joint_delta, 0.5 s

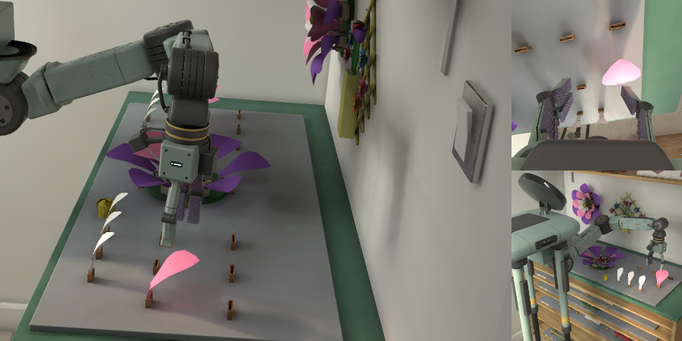R joints 2 112 85 82 -114 -99 -75, 599 -394 126, -5 1 -100, -21 -98 0, 82. Torso joints 574. Base. Camera 668 -1512 695, 4 92 -39, 100 -1 8

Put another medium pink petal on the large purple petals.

R578493528413511503399500 B500500500
